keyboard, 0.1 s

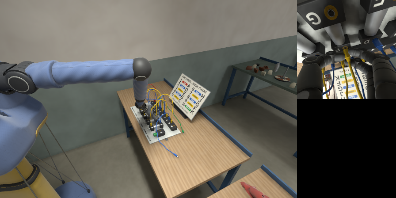R 62 933 1072, 58 75 30, -17 -25 95, 1, tips 0 -15 158, 15 13 160, -15 5 157. Base. Camera 1847, -1 57 82, 100 2 0

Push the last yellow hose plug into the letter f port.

> d1 r1 s1 x1 thumb 0 -5 3 index 0 6 4
